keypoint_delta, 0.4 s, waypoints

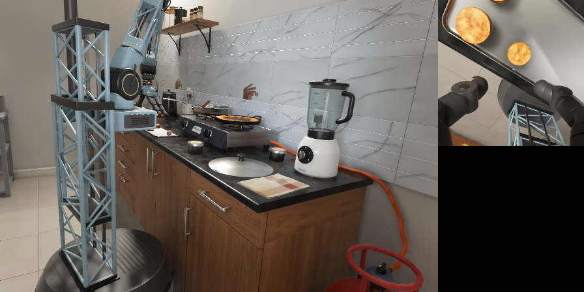R -442 223 1733, 0 100 -1, 90 0 -45, 57, tips 0 -41 176, 30 122 159, 0 39 178, -30 124 157. Base. Camera 1157, 2 23 97, 100 -7 0

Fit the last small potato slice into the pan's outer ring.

R520556507500500510502501495t500501500i500502498m500499500r500500500
